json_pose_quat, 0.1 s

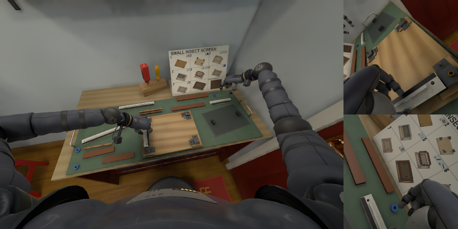R 671 -350 931, 0 0 -100, 69 72 0, 21, tips 15 22 124, 15 73 126, 6 43 74, -10 40 66, -21 39 59. L 409 145 872, 7 2 -100, -20 98 1, 14, tips 15 -27 124, 15 -67 125, 6 -45 63, -10 -43 56, -22 -42 51. Base. Head 0 55. Camera 122 0 1456, 57 0 -82, 0 -100 0
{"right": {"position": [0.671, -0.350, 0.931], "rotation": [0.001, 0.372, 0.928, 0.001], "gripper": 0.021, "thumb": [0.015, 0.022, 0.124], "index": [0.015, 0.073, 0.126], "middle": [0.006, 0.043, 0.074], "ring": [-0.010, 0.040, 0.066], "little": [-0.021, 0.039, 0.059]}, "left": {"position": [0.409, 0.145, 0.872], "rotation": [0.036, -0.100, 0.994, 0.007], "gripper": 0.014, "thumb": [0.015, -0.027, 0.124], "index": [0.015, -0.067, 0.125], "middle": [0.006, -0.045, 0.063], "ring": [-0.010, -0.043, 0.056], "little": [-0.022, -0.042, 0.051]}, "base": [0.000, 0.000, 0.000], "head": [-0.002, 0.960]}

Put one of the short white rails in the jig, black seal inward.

{"right": {"gripper": 0.022, "index": [0.015, 0.072, 0.126], "middle": [0.006, 0.044, 0.074]}, "left": {"position": [0.408, 0.144, 0.870], "gripper": 0.000, "thumb": [0.016, -0.038, 0.122], "index": [0.017, -0.056, 0.123], "middle": [0.006, -0.044, 0.063], "ring": [-0.010, -0.044, 0.055]}}
